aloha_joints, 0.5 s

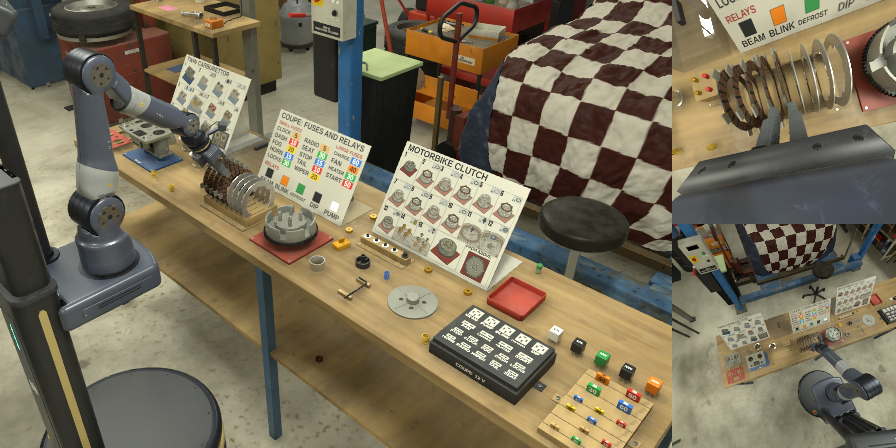R joints -6 15 112 -6 24 11, 488 34 165, 50 1 -87, -1 -100 -1, 14. Torso joints 528. Base. Camera -509 -1438 1099, 60 59 -55, 70 -72 0
[-0.101, 0.262, 1.947, -0.110, 0.413, 0.199, 0.13, 0.528, 0.000, 0.000, 0.000]

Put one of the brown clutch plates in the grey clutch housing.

[-0.089, 0.301, 1.935, -0.109, 0.380, 0.178, 0.13, 0.528, 0.000, 0.000, 0.000]
